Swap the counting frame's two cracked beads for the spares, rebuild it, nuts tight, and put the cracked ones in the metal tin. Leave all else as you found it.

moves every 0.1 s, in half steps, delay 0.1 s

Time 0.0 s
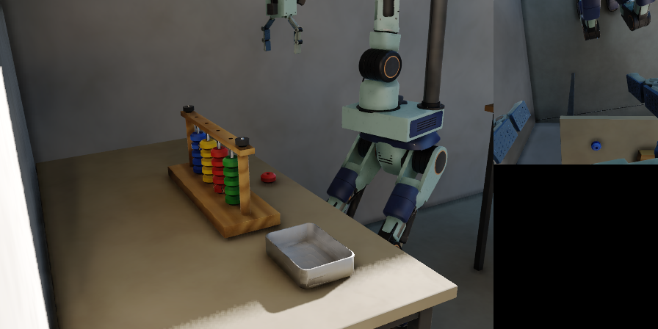C520 R525553682501600500564499423138e611476676

hold
B501501500
B503503499
B506507497
B508511495
B511514494
B514517493
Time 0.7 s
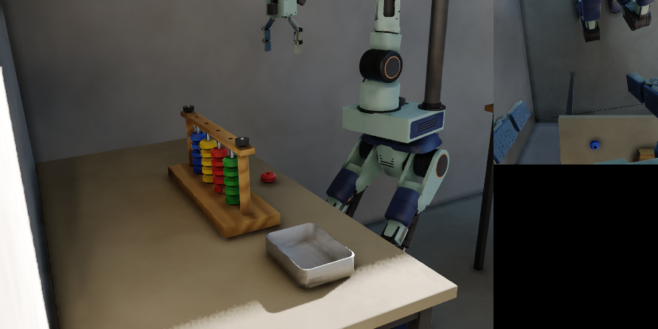C520 R525553679501600500563499423138e611476672

B517521492
B519523491
B521526490
B524528489
B526531488
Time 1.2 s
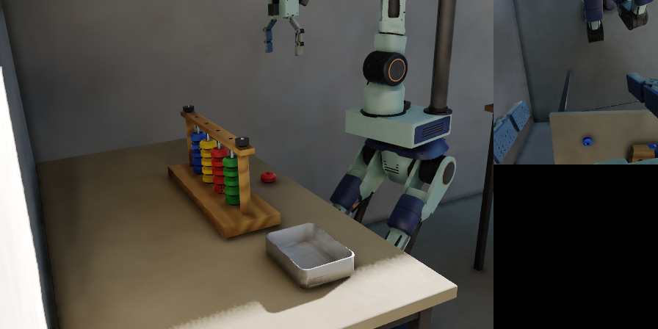C520 R525553665501600500561499420138e611476653

B527532487
B528534486
B529535486
B530537485
B532538485
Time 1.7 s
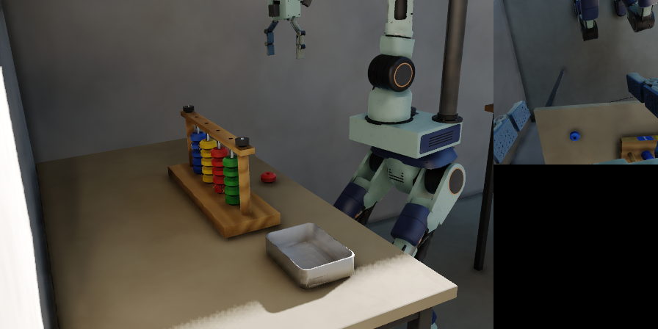C520 R525553646501600500556499417138e610476629

B532538485
B532538485
B532538484
B532538484
B530537485
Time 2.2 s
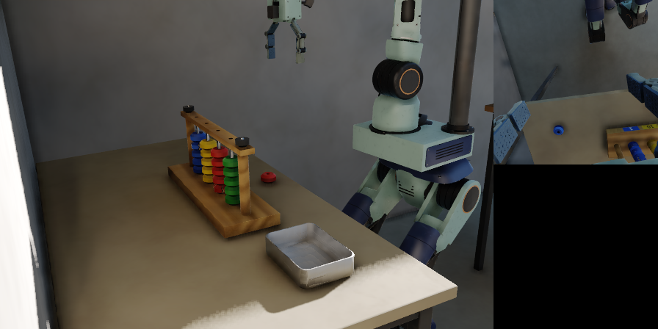C520 R523553626501600500552499415138e608476607

B529536486
B528534487
B528532487
B526531487
B524529488
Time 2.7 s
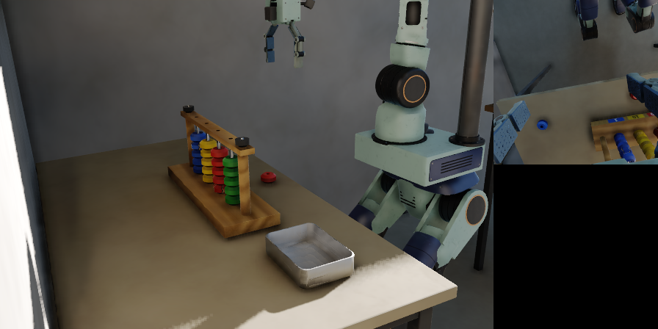C520 R520553603501600500547499412138e603476578

B522526490
B519523491
B517520492
B514518493
B512515494
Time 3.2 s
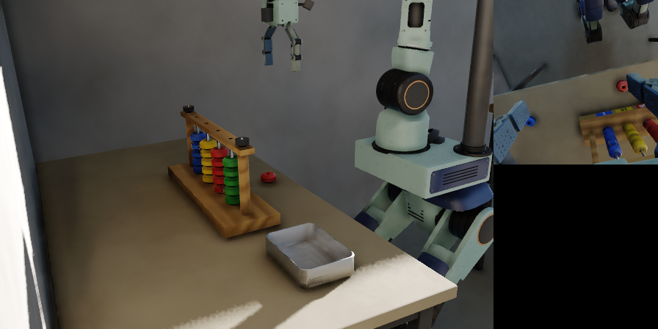C520 R518553590501600500544499410138e600476562

B509511495
B506508497
B503504499
hold
hold
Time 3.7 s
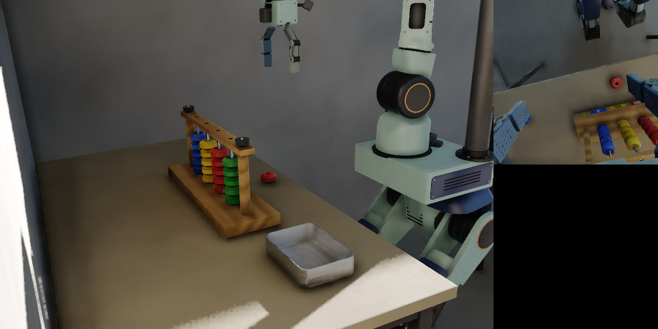C520 R517553585501600500542500409138e599476557

hold
hold
R489502495500516500460
R475504491500536500460
R458506487500558500460
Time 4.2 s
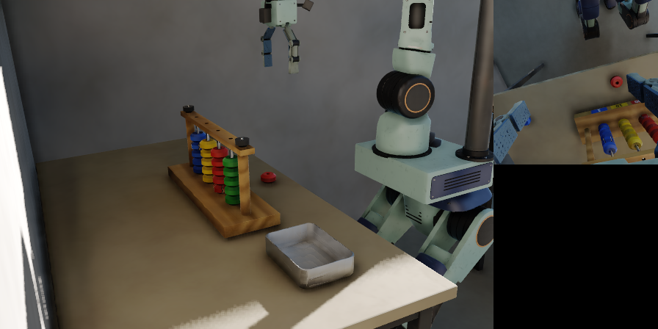C520 R515553585501600500534499406134e596476556

R446506482500578500460
R437508479500590500460
R433508478500596500460
R435508477500596502460
R435508477500598502471
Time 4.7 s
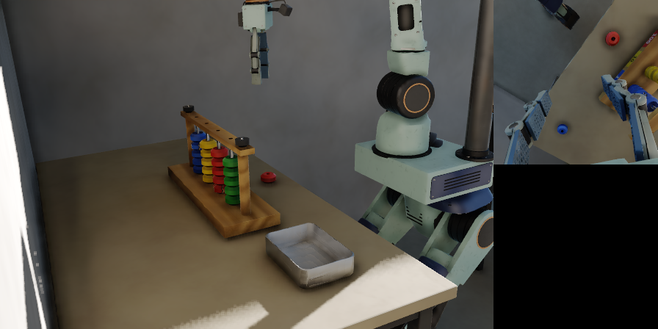C520 R499555579501600500457500409066e579476551

R435508477500598502500
R433508478500598502500
R433508476500596502500
R433508476500598502500
R433510478500598502500
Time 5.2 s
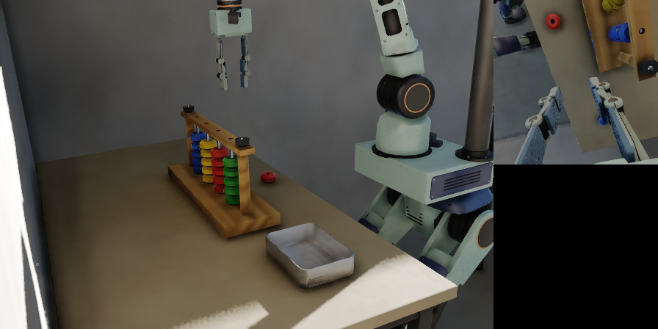C520 R481558573501600500402501479044e562481546

R435510479500598502500
R435508477500598502500
R435508475500596504500
R437508479500594504500
R441508481500586502500
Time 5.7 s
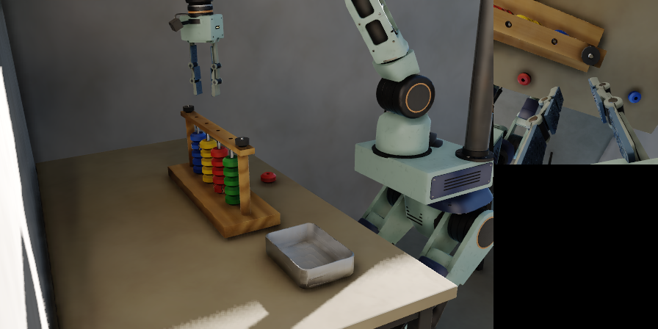C520 R463560567500600500425500566044e545489539

R456506485500564502500
R471504489500542502500
R487500495498522502500
hold
R500500502500500500500
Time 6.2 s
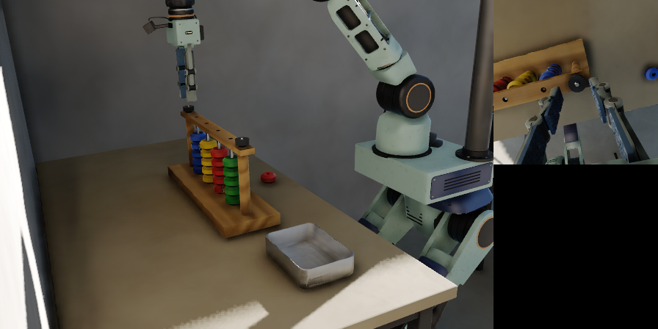C520 R455561564500600500460500592044e538494536

hold
hold
R500508500500506500500
R500518500500516500500e497504488
R498528502500524500500e494508485
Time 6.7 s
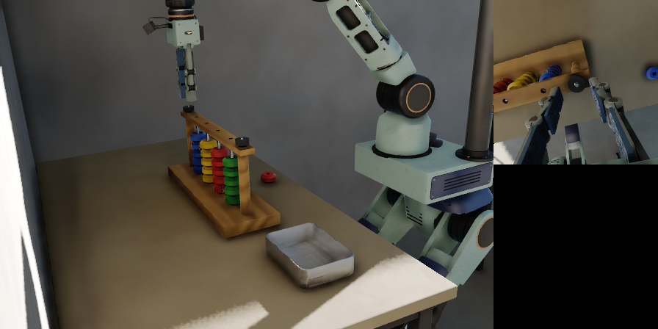C520 R455562564500600500463500593044e537495535

R498532502500528500500
R498526502500526500500
R500518500500518500500
R500510500500510502500
hold
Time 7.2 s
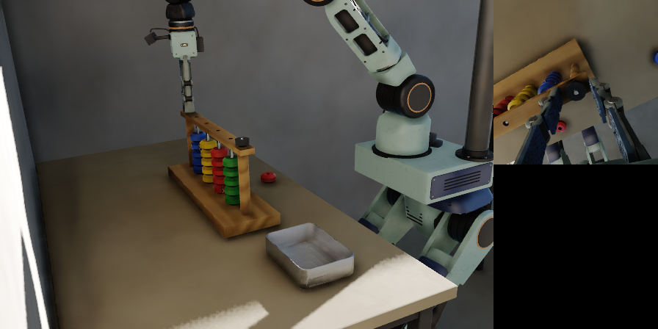C520 R454569564500600500483500598044e536496533

R500500500500500500500
R500500500500498500476
hold
R500498500500500500500
R500500500
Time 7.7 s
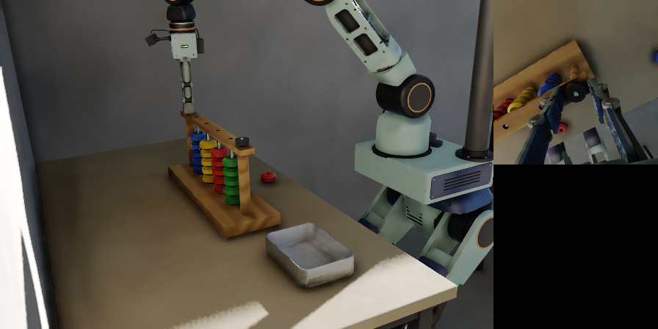C520 R454569564499600500483500599029e537496533

hold
hold
R500500500500494500500
R500500500500460500500
R500500500500422498500
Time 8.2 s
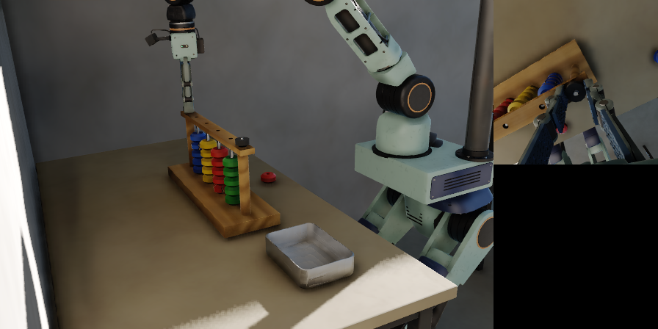C520 R454569564500600500478500598028e537496534

R500500500502402498500
R500500500500394500500
R500500500500392500500
R500500500500390500500
R500500500500390500500
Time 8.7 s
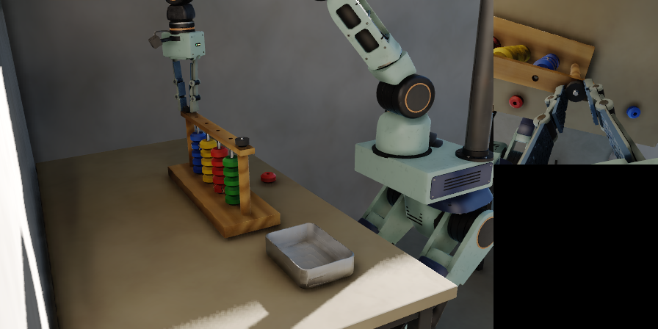C520 R454569564500600500408500539028e538493540

R500502500502390498500
R500502500502390498500
R500502500500390498500
R500502500500390498500
R500502500502388498500
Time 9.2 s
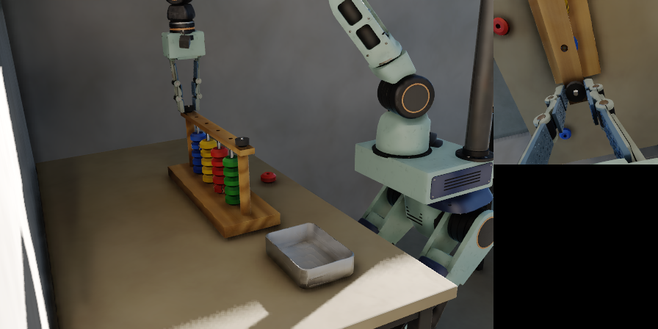C520 R454569564500600500420500440028e540492545

R500502500502388498500
R498502500502390498500
R498502500502390500500
R500502500502390500500
R500502500502390500500
